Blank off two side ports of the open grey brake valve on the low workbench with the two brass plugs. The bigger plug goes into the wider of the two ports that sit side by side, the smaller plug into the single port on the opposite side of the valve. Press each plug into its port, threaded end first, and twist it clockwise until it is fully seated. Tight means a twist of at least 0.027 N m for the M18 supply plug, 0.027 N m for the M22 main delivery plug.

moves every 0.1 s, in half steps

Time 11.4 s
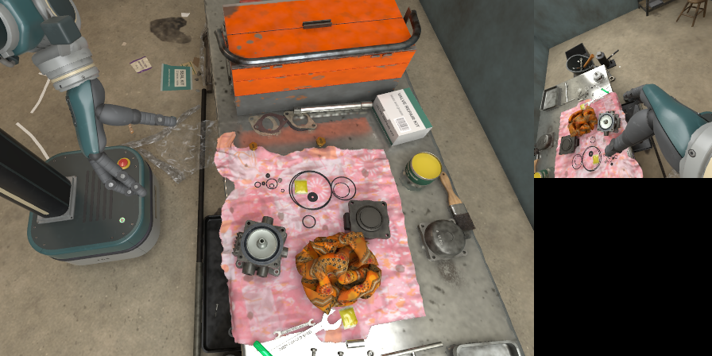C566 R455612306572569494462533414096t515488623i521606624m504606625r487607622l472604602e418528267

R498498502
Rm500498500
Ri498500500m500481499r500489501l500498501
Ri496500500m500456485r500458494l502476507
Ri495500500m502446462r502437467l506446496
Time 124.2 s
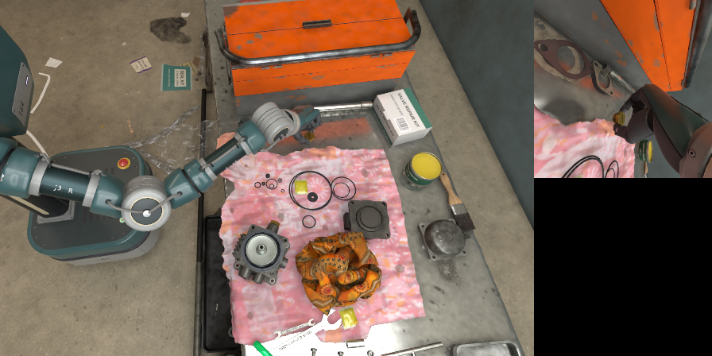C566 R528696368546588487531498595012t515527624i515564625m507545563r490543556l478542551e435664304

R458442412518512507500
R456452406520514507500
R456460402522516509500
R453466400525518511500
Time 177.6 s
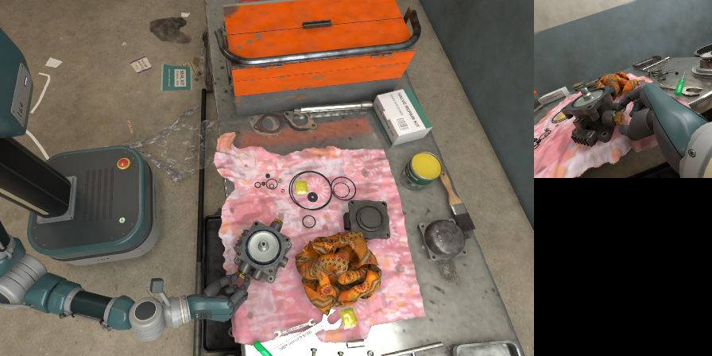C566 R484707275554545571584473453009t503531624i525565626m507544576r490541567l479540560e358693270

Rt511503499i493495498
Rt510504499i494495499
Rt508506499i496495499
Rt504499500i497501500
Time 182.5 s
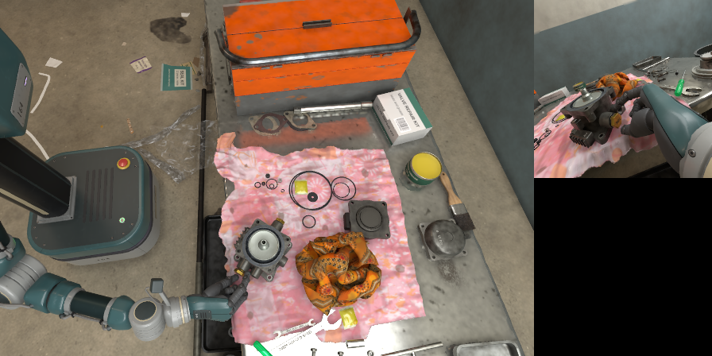C566 R484706275554545571584473453008t497530625i532563626m507544576r490541567l479540560e358693270

Rt501504500i499496500
Rt504505500i496495499
Rt506506500i495494499
Rt506504500i496496499
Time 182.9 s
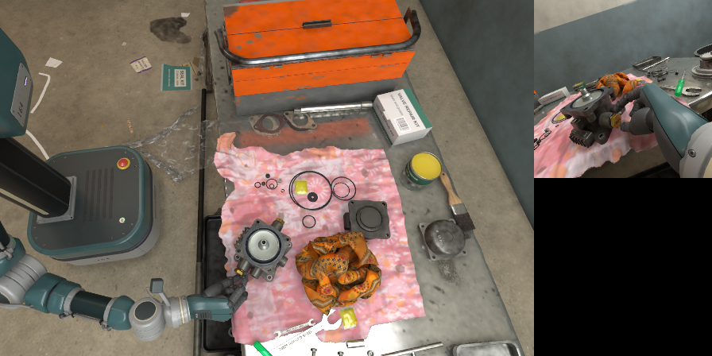C566 R484706275554545571584473453000t502536625i529558625m507544576r490541567l479540560e358693270

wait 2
Rt502500500
hold
Rt502499500i499499500
hold
Ri498499499
hold
Rt497496500i501503500
Rt495494500i504505501
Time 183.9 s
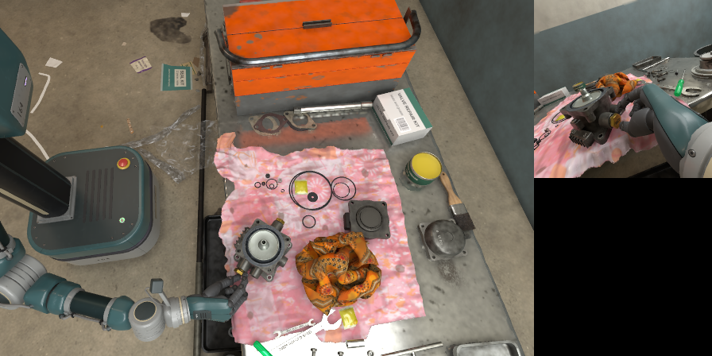C566 R484706275554545571584473453000t504536624i526558625m507544576r490541567l479540560e358693270

Rt495493500i505506501
Rt496496500
Ri502501500
Rt498501500i502499500
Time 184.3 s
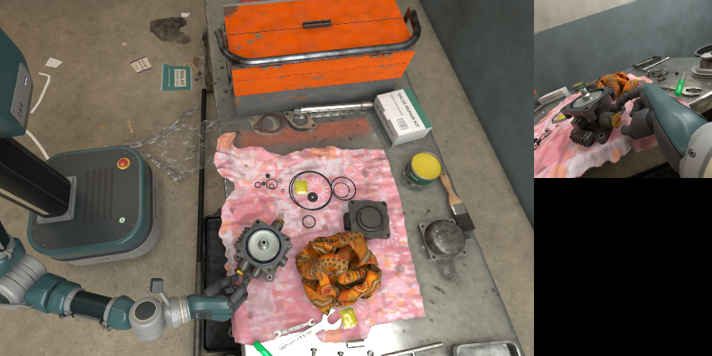C566 R484706275554545571584473453009t497530624i532563626m507544576r490541567l479540560e358693270

hold
Rt501503500i500497499
Rt503505500i497495499
Rt505506500i495493499
Rt505506500i495494499
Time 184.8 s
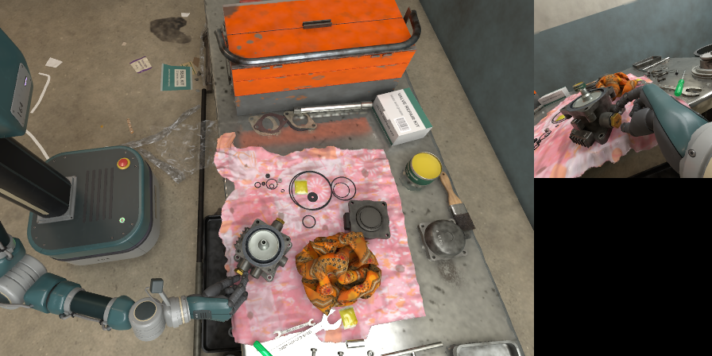C566 R484706275554545571584473453000t501536624i529558625m507544576r490541567l479540560e358693270

Rt505502500i497497499
hold
Ri499499500
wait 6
Rt498499500i500500499
Rt495495500i503503500
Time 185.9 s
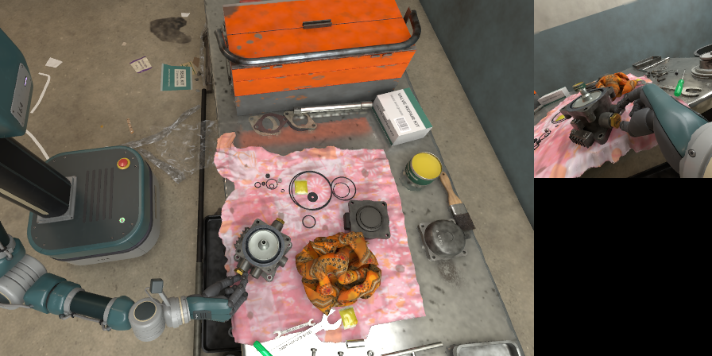C566 R484706275554545571584473453000t504538624i527558625m507544576r490541567l479540560e358693270

Rt494493500i505505500
Rt497493501i502506501
Rt504492500i495507500
Rt512492500i489507500
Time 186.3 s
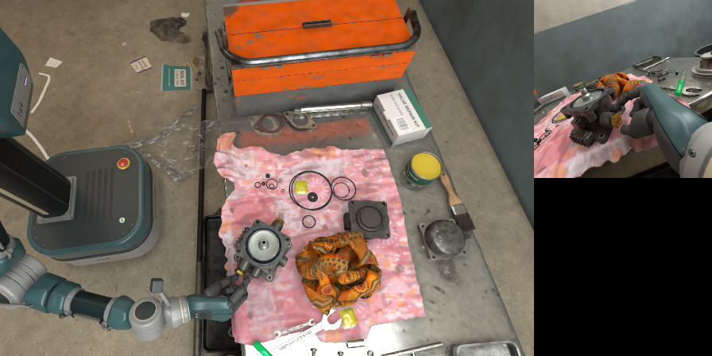C566 R484706275554545571584473453011t500529624i529565626m507544576r490541567l479540560e358693270

Rt515494500i487506500
Rt499501500i501499500
Rt503500500i498500500m500500499
Rt505499500i495501500m499499498r500499499l500499499
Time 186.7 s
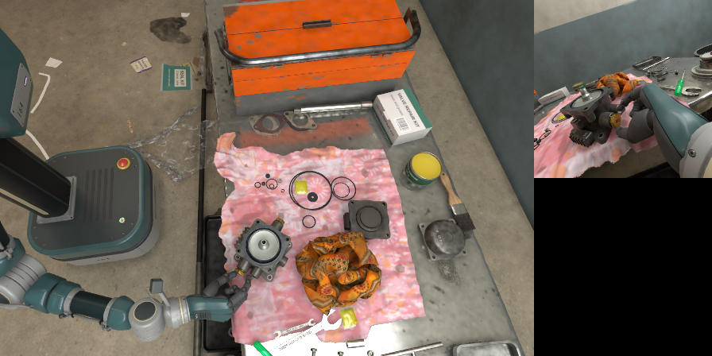C566 R484706275554545571584473453017t507524624i522569626m507544576r490541567l479540560e358693270

Rt506498500
R496500502502502496500t508497500i496503500
R492500506506504490500t508498500
R488502509507506484500
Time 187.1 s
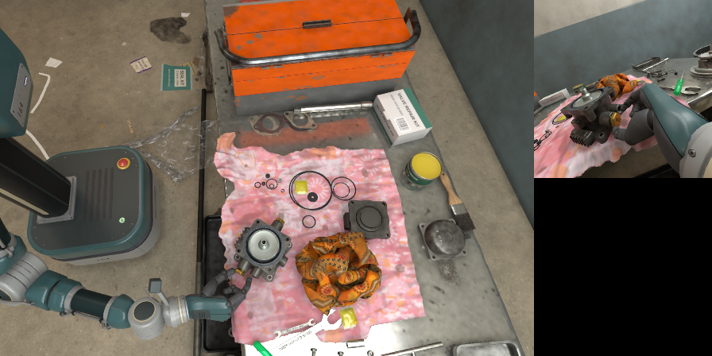C566 R484706275556542571583471452022t516520624i515572626m506543574r490540566l478539559e357695273

R488502509507506482500t504499500
R492502508507506488500t499500500
R500500510504504494500t497501500
R502500510
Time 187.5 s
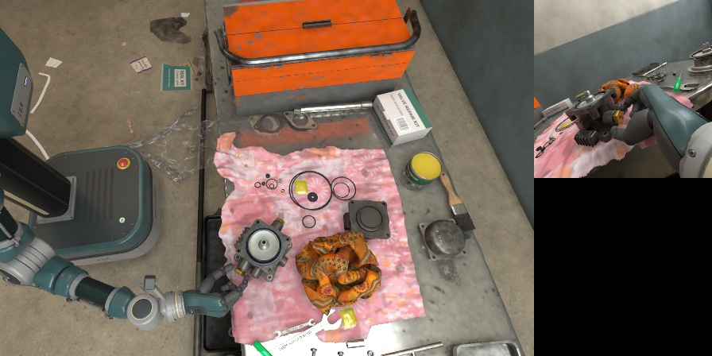C566 R483706277563533571578466447023t517520624i515572626m506543574r490540566l478539559e357699282

hold
Rt499500500
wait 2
Rt500505500i500494500
hold
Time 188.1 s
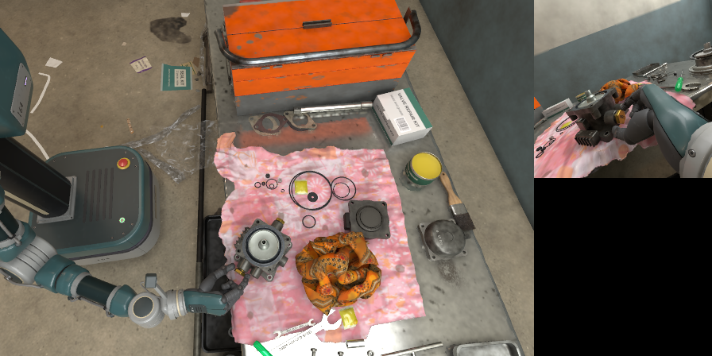C566 R483707278563533571578466447018t515523624i515570626m506543574r490540566l478539559e357700283

Rt500505500i500493500
Rt500504500i500499499
Rt499504500
Rt500502500i501493499
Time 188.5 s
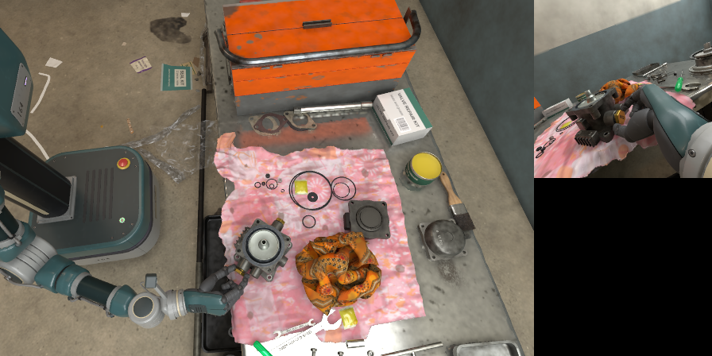C566 R483707278563533571578466447014t515527625i515569626m506543574r490540566l478539559e357700283

Rt500503499i501490499m500500498r500500498l500500498
Rt501503499m500500497r500500497
Rm500500497r500500497l501500497
Rt501504499i501494499m500500497r500500497
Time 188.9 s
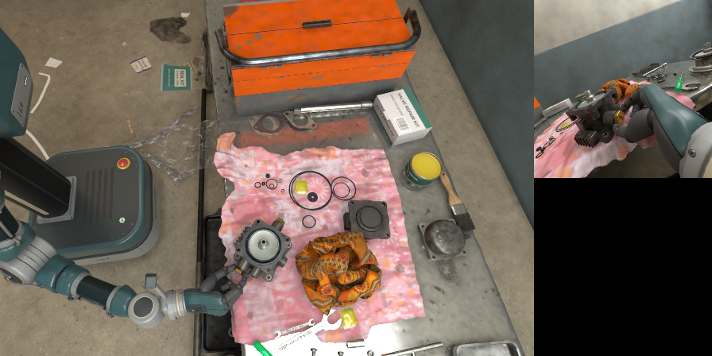C566 R483707278563533570578466447013t515526625i515566626m506543571r490540564l479539557e357700283

Rm500500497l500501498
Rr500501498
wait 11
Rt500501500i500499500m500500501r500500501l500500501
Rt500496500i500504500m500500503r500500502l500500502
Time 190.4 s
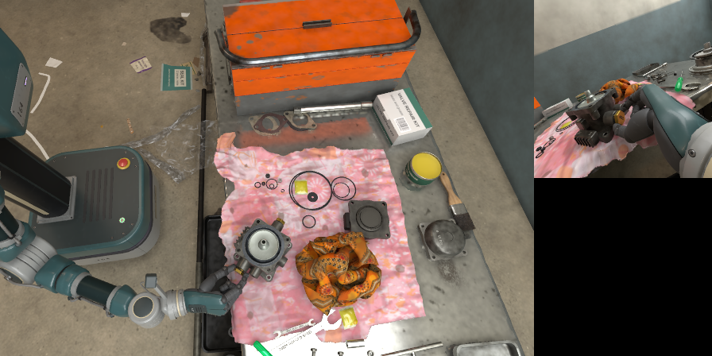C566 R483707278563533571578466447013t516527624i515567626m506543569r491541561l478540555e357700283

Rt498495500i502504500r500500503
Rt492497500i507502500m500500503r500500503l500500502
Rt486503500i513498500m500500502l500500502
Rt485507500i515494500m500500502r500500502
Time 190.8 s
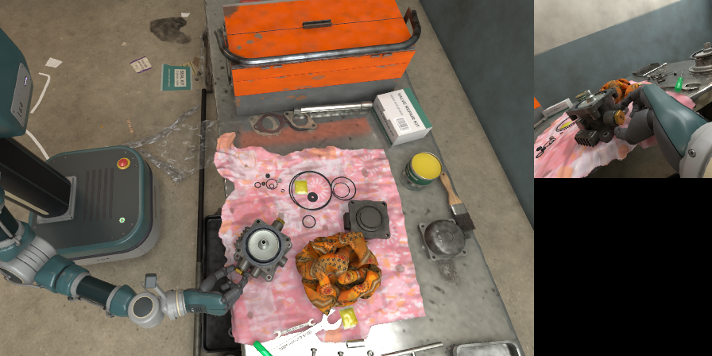C566 R483707278563533571578466447018t507523625i524569626m506543572r491541565l478540558e357700283

Rt490509500i510492500m500501502l501500502
Rt497508500i502493500
Rt503508499i497493499r500500501
Rt505507499i495493498m500500501r500500501
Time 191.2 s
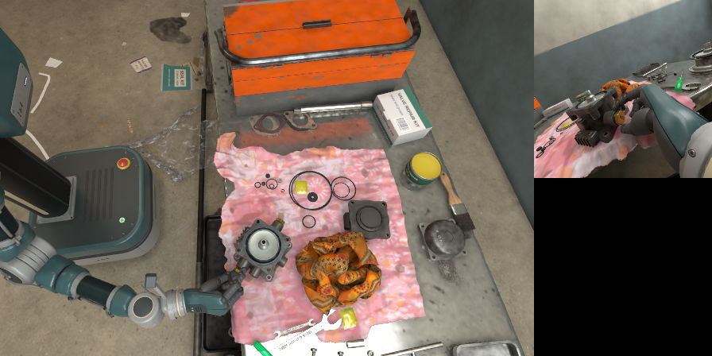C566 R483707278563533571578466447005t499533625i532562627m506544574r491541566l479540560e357700283

Rt506504500i495494499r500500501
Rt506503500i495495499m500500501
Rt507503500i494496499r500500501l500500501
Rt508502499i493496498
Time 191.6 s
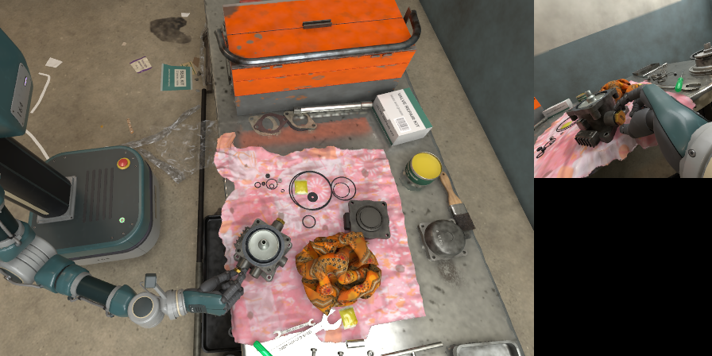C566 R483706278563533571578466447007t501531625i529563627m506544575r491541567l479540560e357700283

Rt510502499i492496498
Rt511503499i492496498
Rt510503499i493496498
Rt508504499i493495499m500500501
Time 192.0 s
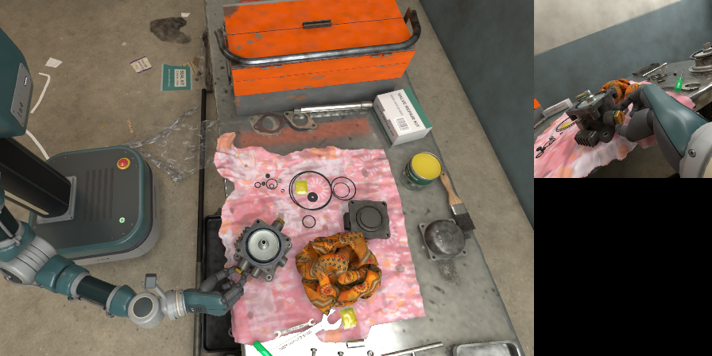C566 R483707278563533571578466447012t512528625i520566626m506544575r491541568l479540561e357700283

Rt507504499
Rt503503499i498495499
Rt501499499i499500499
Rt501495500i499504500
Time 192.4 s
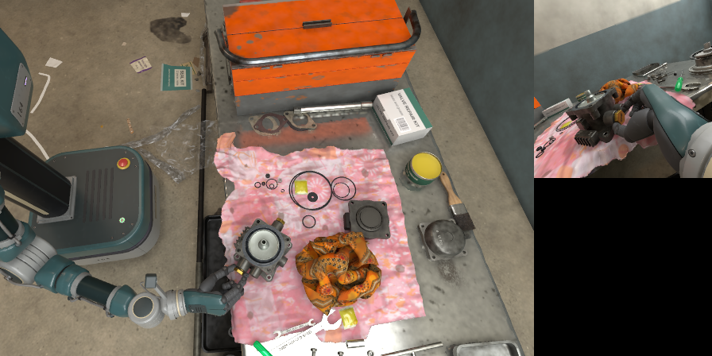C566 R483707278563533571578466447013t517527624i515566626m506544576r491541568l479540561e357700283

Rt501495500i499505500
hold
Rt499498500i500503500
Ri501501500
Rt499500500i500501500
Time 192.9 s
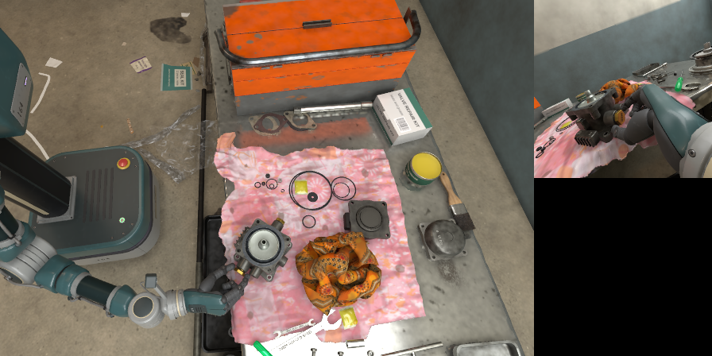C566 R483707278563533571578466447020t517522624i515571626m506544576r491541568l479540561e357700283

Ri500500499
Rt498500500i500501499m500500498r500500499l500499499
Ri500500499
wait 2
Rt500504500i500496500
hold
Rt500504500i500496500
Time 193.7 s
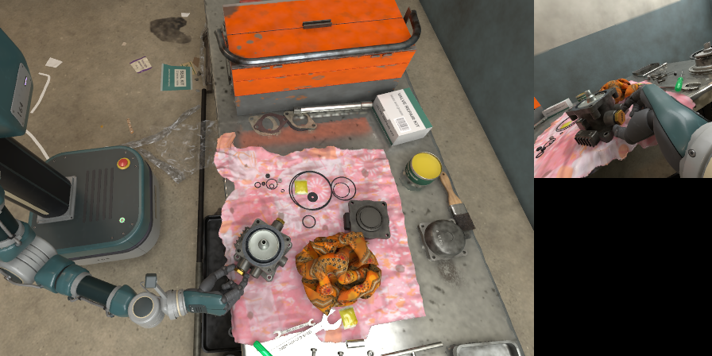C566 R483707278563533571578466447016t515525624i515568625m506544574r491540567l479539560e357700283

Rt500504500i500496500
Ri500498500
Rt500499500i500499500
Rt501503499i501495499m500500499r499500498l500500499
Rm500500497r499500497l500500497
Rt500504499r500500497
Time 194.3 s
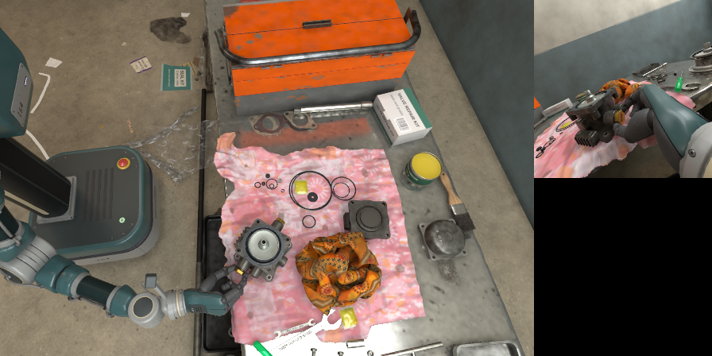C566 R483707278563533571578466447013t515528624i516566625m506544572r490540564l478539558e357700283

Ri500495499m500500497r500500497l501500497
Rm500500497r500500497
Rm500500497r500501498l500501498
Rr500501498
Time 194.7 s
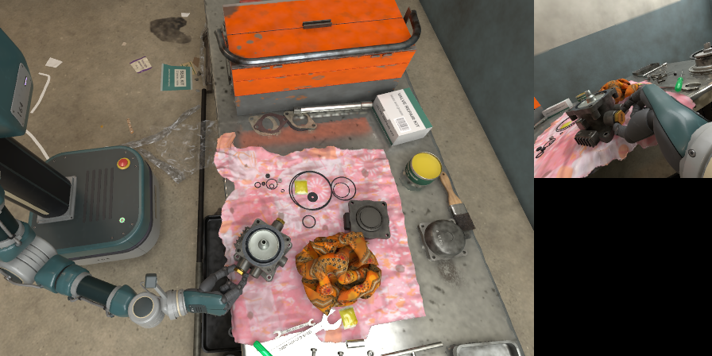C566 R483707278563533571578466447013t515528624i515566625m506544569r490541561l478540555e357700283

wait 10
Rt500501499i500499499m500500501r500500501l500500501
Rt500496500i500504500m500500502r500500502l500500502
Rt498495500i502504500m500500503r500500503
Rt492497500i507502500m500500503r500500503l500500502
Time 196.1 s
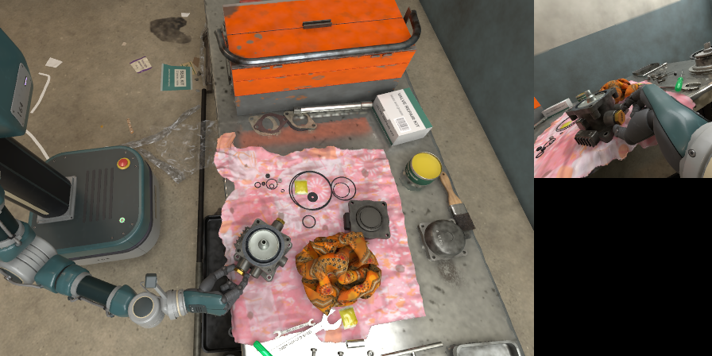C566 R483707278563533571578466447018t514524624i517570625m507544571r490541563l478540557e357700283

Rt487502500i513498500m500500503l500500502
Rt485507500i514494500r500500502
Rt490509500i509492500m500501502l501500502
Rt497508500i502493500
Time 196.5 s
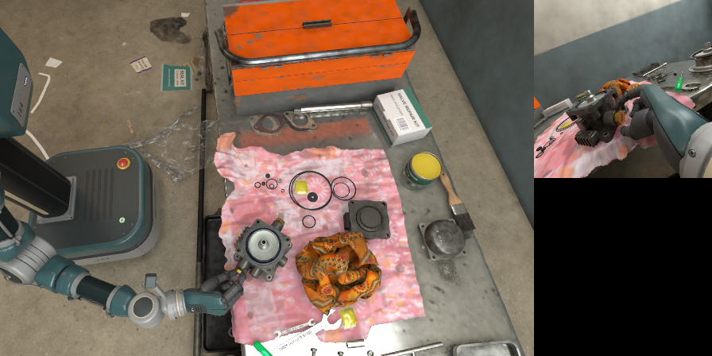C566 R483707278563533571578466447008t498531624i532563626m507545574r490541565l479540559e357700283

Rt503508500i497492499r500500501
Rt505507500i495492499m500500501
Rt506504500i496494499r500500501
Rt506502500i496495499
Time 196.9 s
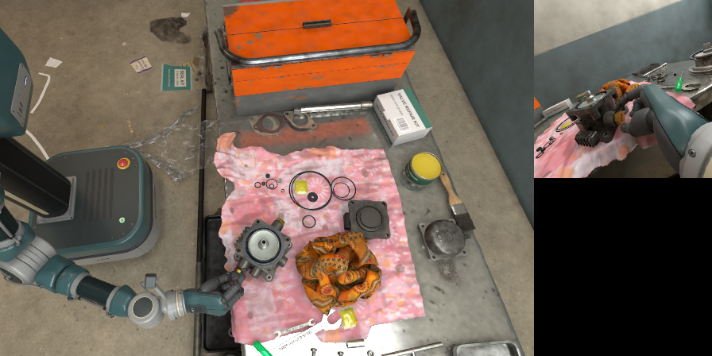C566 R483706278563533571578466447004t500534624i530562626m506545575r490541566l479540560e357700283

Rt507502500i495495498l500500501
Rt507502499i493496498m500500501
Rt509502499i493496498
Rt509502499i492497498
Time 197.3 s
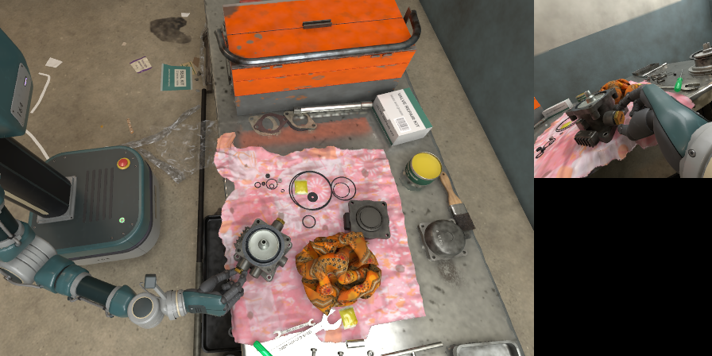C566 R483707277563533570578466447009t507530624i524565626m506545576r490541567l479540560e357700283

Rt509503498i493496498r500500501
Rt508504499i494495499
R500498500t507504499i496494499
Rt503498500i497500500
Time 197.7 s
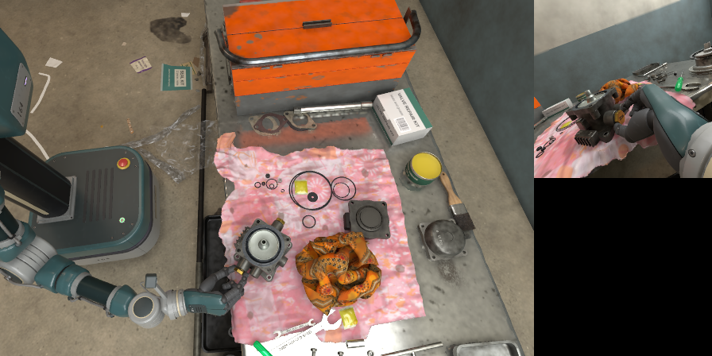C566 R483707278562533571578466447012t514528624i516566626m506545576r490541567l479540561e357700283

Rt501495500i499504499
Rt500495500
Rt495497500i505503500
Rt489501500i511499500
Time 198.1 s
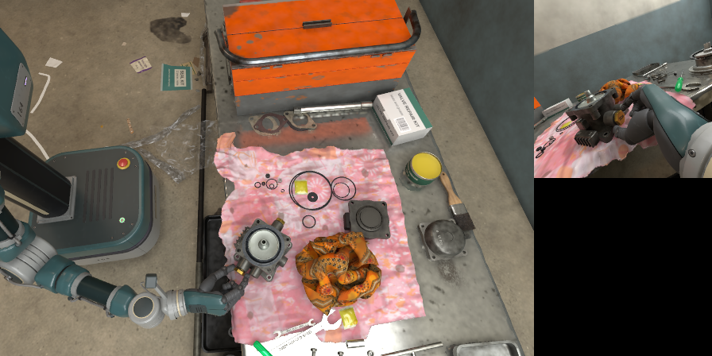C566 R483707278563533571578466447019t512523624i518570625m507545576r490541567l479540561e357700283

Rt485506500i515495500
Rt487508500i512493500
Rt494508500i505493500
Rt501508499i499493499
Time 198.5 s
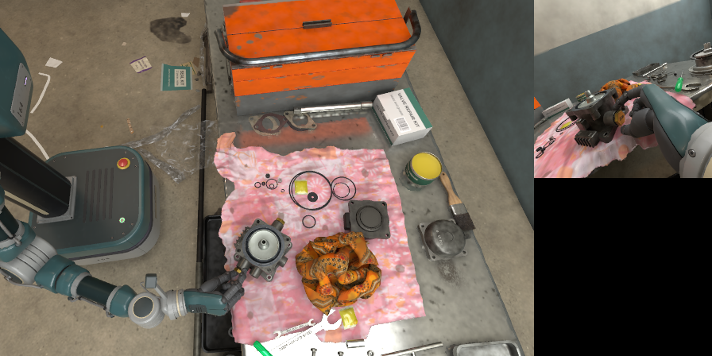C566 R483706278563533571578466447009t498531624i532563626m507545576r490541567l479540561e357700283

Rt505508499i496492499
Rt506505500i495494499
Rt505503500
Rt506502500i495495498
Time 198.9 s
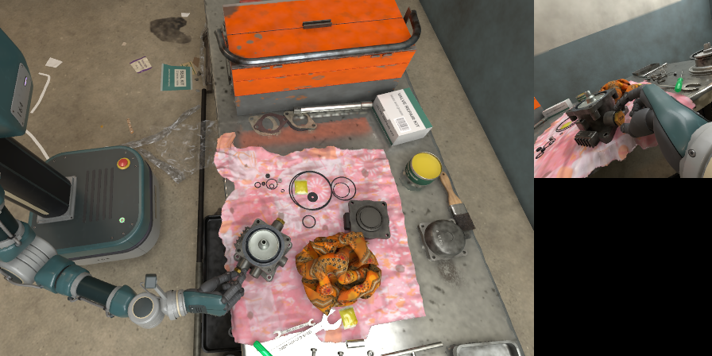C566 R483706278563533571578466447005t500534624i530562626m507545576r490541567l479540561e357699283

Rt507502499i494496498
Rt509501499i493497498
Rt510502499i493497499
Rt509503499i493497499
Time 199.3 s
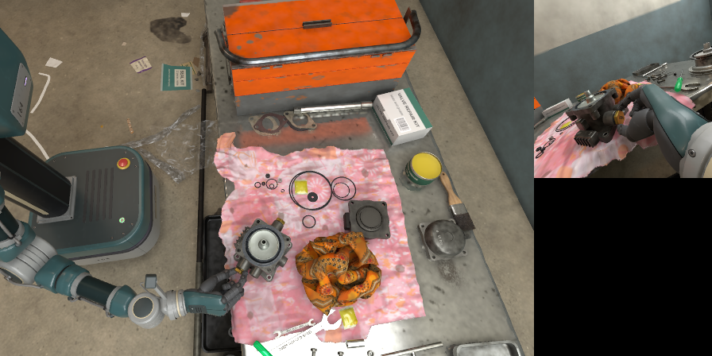C566 R483707277563533571578466447010t507530624i523565626m507545576r490541567l479540561e357700283

Rt509504499i494496499
Rt507504499i495495498
Rt504499500i497500500
Rt502497500i498503500
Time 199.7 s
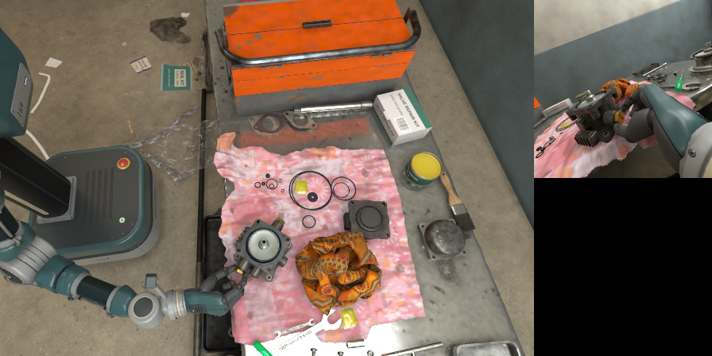C566 R483707278562533571578466447014t514527624i515567626m507545576r490541567l479540561e357700283

Rt501495500i499504500
Rt498496500i502503500
Rt491499500i508501500
Rt486504500i514497500
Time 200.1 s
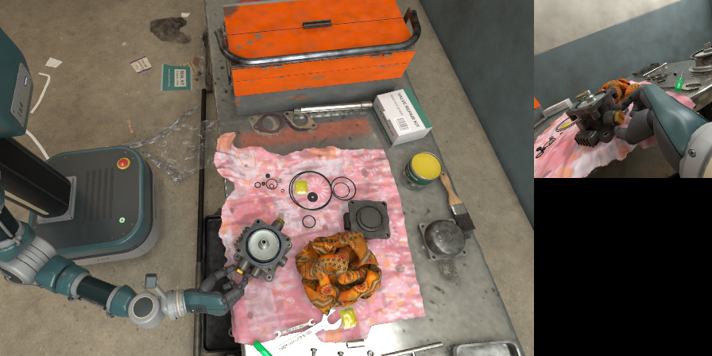C566 R483707278563533571578466447019t509524624i521570626m507545576r490541567l479540561e357700283

Rt485508500i514493500
Rt491508499i508492499
Rt499508499i501493499
Rt504507500i497493499
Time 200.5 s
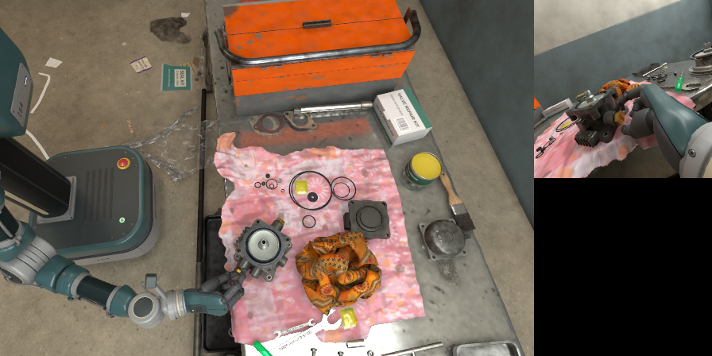C566 R483706278563533571578466447005t499533624i532562625m507545576r490541567l479540561e357700283

Rt505507500i495493499
Rt505504500
Rt506503500i495495499
Rt507502499i495496498
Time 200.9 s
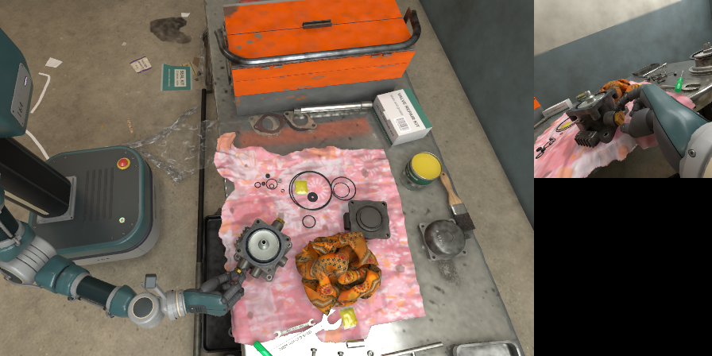C566 R483706277563533571578466447006t501533624i529562626m507545576r490541567l479540561e357700283

Rt508501499i493496498
Rt509502499i493497498
R500500504t509502499i493497498
Rt509503499i493496498
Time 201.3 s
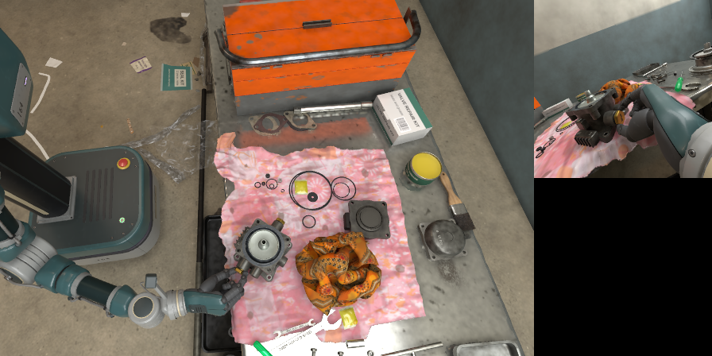C566 R483707278563533571578466447011t509529624i521566626m507545576r490541567l479540561e357700283

Rt508504499i494495499
Rt506505499
Rt503498500i498501500
Rt501495500i499504500
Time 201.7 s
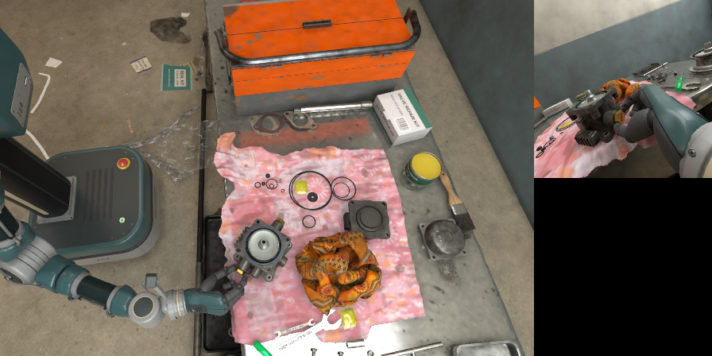C566 R483707278562533571578466447014t515527624i515567626m507545576r490541567l479540561e357700283

Rt500495500i501504500
Rt494497500i506502500
Rt488502500i512499500
Rt485506500i515494500
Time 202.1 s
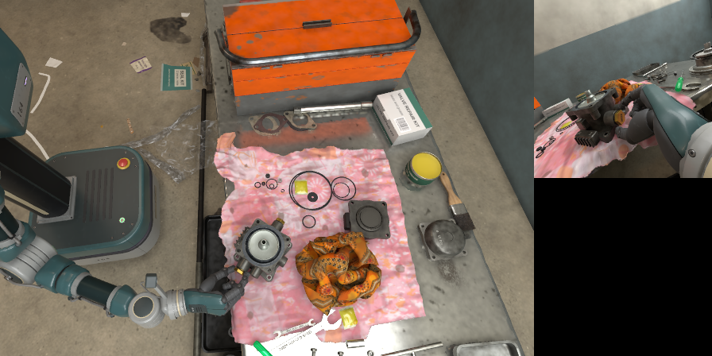C566 R483707278563533571578466447017t505525624i525569626m507545576r490541567l479540561e357700283

Rt489509500i511492500
Rt496508500i504493499
Rt502508500i497493499
Rt505507499i495493498
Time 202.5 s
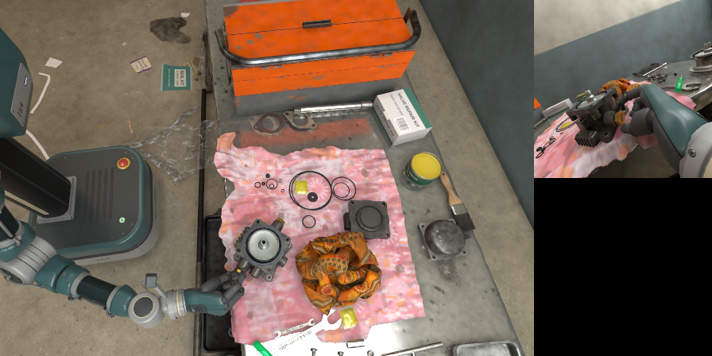C566 R483706278563533571578466447004t499534624i531562626m507545576r490541567l479540561e357700283

Rt505504500i495494499
hold
Rt506503500i496495499
Rt506503499i495495498
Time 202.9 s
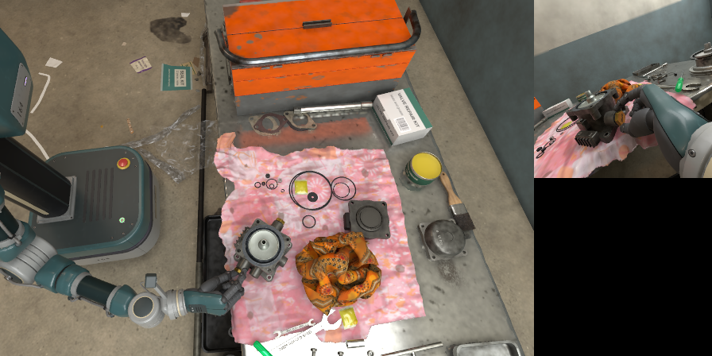C566 R483706278563533571578466447006t501533624i529563626m507545576r490541567l479540561e357700283

Rt507502499i495495498
Rt507503499i495496498
Rt507503499i495496498
Ri496495498
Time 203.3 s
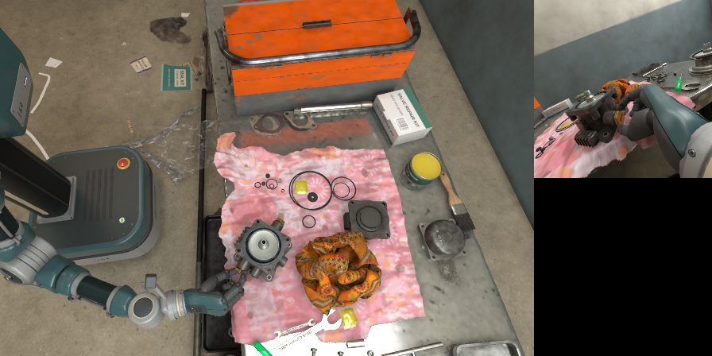C566 R483707277563533571578466447009t506530624i525564626m507545576r490541567l479540561e357700283

Rt505504499i497496499
Rt501499500i499500500
Rt499496500i500503500
Rt498495500i501504500
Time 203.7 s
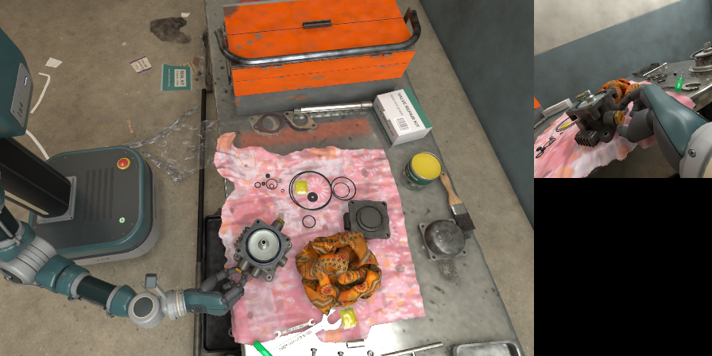C566 R483707278563533571578466447014t507527624i523567626m507545576r490541567l479540561e357700283

Rt497497500i503502500
Rt494501500i505499500
Rt492505500i507495500
Rt493506500i507494500
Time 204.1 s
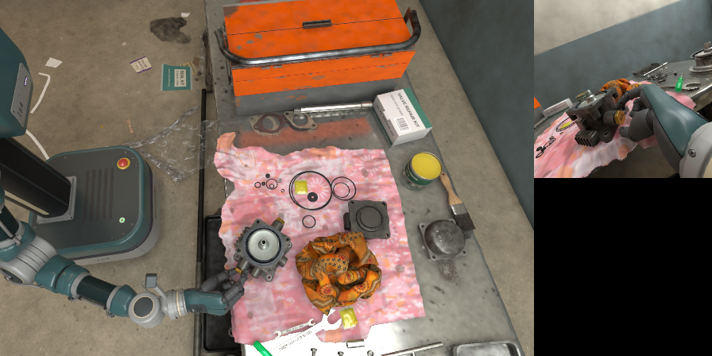C566 R483707278563533571578466447012t499528624i530566626m507545576r490541567l479540561e357700283

Rt497506500i503494500
Rt501506500i498494499
Rt504507500i495493499
Rt506506499i495493498
